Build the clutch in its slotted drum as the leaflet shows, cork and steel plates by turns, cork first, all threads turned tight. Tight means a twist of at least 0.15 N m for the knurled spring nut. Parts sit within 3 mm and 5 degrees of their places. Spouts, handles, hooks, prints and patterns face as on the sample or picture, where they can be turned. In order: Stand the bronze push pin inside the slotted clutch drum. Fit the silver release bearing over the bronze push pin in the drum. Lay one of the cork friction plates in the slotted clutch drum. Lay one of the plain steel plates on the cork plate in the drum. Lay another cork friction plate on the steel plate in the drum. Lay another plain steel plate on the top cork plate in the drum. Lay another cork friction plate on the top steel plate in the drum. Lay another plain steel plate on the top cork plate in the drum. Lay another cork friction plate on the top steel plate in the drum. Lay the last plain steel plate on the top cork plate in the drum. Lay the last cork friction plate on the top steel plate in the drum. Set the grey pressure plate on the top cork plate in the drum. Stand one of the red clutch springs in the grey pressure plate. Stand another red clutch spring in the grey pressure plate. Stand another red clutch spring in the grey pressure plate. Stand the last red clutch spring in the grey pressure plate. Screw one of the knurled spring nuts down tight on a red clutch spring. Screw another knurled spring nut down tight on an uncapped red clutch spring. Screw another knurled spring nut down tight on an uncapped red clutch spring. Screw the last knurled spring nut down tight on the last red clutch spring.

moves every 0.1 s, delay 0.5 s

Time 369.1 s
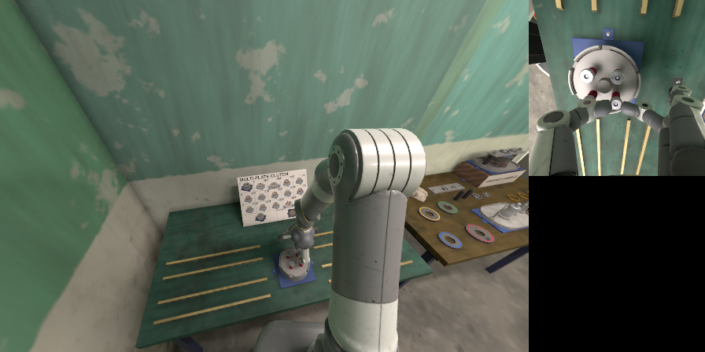C539 R535691357500600500488500599013t500480659i530601674m500516661r470603673e535538305

R500500499500550500500
R500500499500551499500
R500500499500551499500
R500500499500550500500
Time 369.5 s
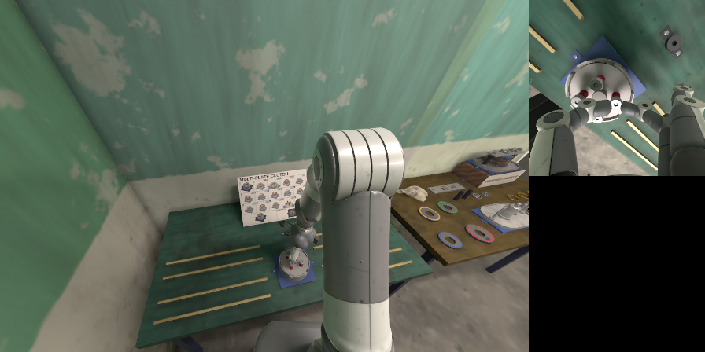C539 R535691357500600499561500579013t500480659i530603673m500516661r470597675e529538305

R500500499500551500500
R500500500500551499500
R500500500500551499500
R500500500500548500500
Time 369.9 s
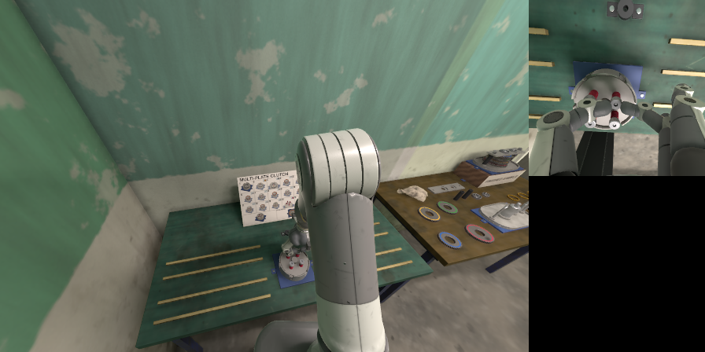C539 R535691356500600500599500513013t500480659i530603673m500516661r470595676e522539305

R500500500500537500500
R500500500500524500500
R499500500500512500500
hold
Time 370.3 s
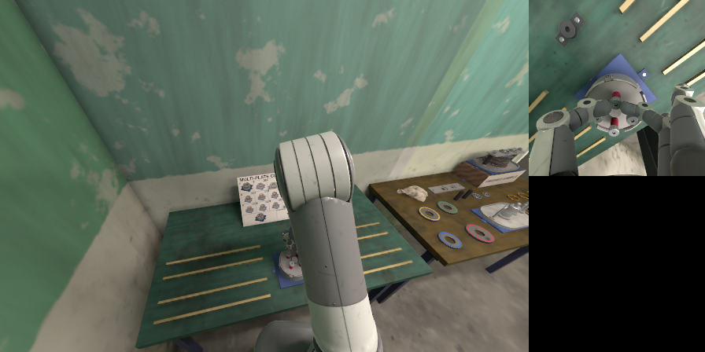C539 R535691356500600500580500439013t500480659i530603673m500516661r470595676e514541305

hold
R500500500500512500500
R500500500500524500500
R499500500499527499500
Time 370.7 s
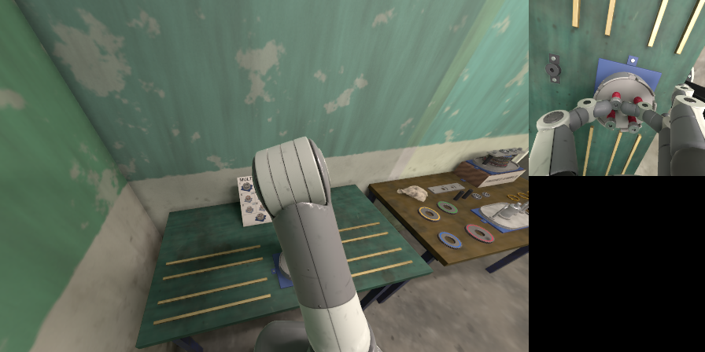C539 R535691356500600500535501406012t500480659i530603673m500516661r470595676e507543304

R499500500500526499500
R499500500500524500500
R500500500500520500500
R500500501500512500500
